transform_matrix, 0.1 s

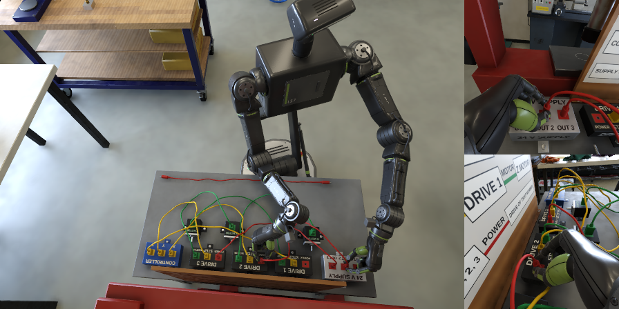R 586 -319 66, 61 -24 -76, -41 -91 -4, 1, tips 15 34 124, 19 56 126, 6 45 63, -10 43 56, -22 42 51. L 691 -38 78, -2 -67 -74, -100 8 -5, 0, tips 17 -37 123, 19 -59 126, 7 -45 63, -10 -43 56, -22 -42 51. Base. Camera 717 -380 1137, -47 6 -88, 26 96 -8
right matrix: 0.681 -0.408 0.608 0.586 -0.331 -0.912 -0.242 -0.319 0.654 -0.036 -0.756 0.066; gripper: 0.001; thumb: 0.015 0.034 0.124; index: 0.019 0.056 0.126; middle: 0.006 0.045 0.063; ring: -0.010 0.043 0.056; little: -0.022 0.042 0.051
left matrix: -0.088 -0.996 -0.017 0.691 -0.736 0.076 -0.672 -0.038 0.671 -0.047 -0.740 0.078; gripper: 0.000; thumb: 0.017 -0.037 0.123; index: 0.019 -0.059 0.126; middle: 0.007 -0.045 0.063; ring: -0.010 -0.043 0.056; little: -0.022 -0.042 0.051
base: 0.000 0.000 0.000

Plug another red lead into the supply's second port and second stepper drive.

right matrix: 0.684 -0.409 0.604 0.586 -0.331 -0.912 -0.242 -0.320 0.650 -0.034 -0.759 0.063; gripper: 0.000; thumb: 0.018 0.062 0.113; index: 0.021 0.028 0.112; ring: -0.010 0.044 0.055; little: -0.021 0.041 0.052
left matrix: -0.087 -0.996 -0.018 0.692 -0.739 0.077 -0.669 -0.039 0.668 -0.045 -0.743 0.074; thumb: 0.018 -0.060 0.113; index: 0.020 -0.034 0.114; ring: -0.011 -0.043 0.055
